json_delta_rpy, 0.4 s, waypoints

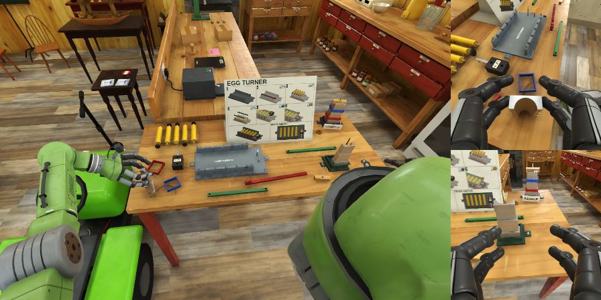R 243 -756 129, 81 -41 -42, -45 -89 0, 69, tips 18 -43 146, 18 43 146, -18 43 146, -18 -42 146. L 645 -28 124, -10 -76 -64, -99 13 0, 36, tips 18 26 147, 18 -26 147, -18 -30 148, -18 30 148. Base. Camera 101 -42 734, 59 -34 -73, -50 -86 0

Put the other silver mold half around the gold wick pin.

{"right": {"position": {"x": 0.5, "y": 0.0, "z": -0.2}, "thumb": {"thumb_x": 0.0, "thumb_y": -0.2, "thumb_z": 0.0}, "index": {"index_x": 0.0, "index_y": 0.3, "index_z": 0.0}, "middle": {"middle_x": 0.0, "middle_y": 0.3, "middle_z": 0.0}, "ring": {"ring_x": 0.0, "ring_y": -0.3, "ring_z": 0.0}}, "left": {"position": {"x": -13.0, "y": -14.8, "z": 31.6}, "rotation": {"roll": 0.0, "pitch": 0.0, "yaw": 5.0}, "thumb": {"thumb_x": 0.0, "thumb_y": 0.0, "thumb_z": -0.1}, "index": {"index_x": 0.0, "index_y": -0.6, "index_z": -0.3}, "middle": {"middle_x": 0.0, "middle_y": 12.3, "middle_z": -3.9}, "ring": {"ring_x": 0.0, "ring_y": -13.3, "ring_z": -3.6}}, "base": {"forward": 0.2, "left": 0.0, "turn_left": 0.0}}
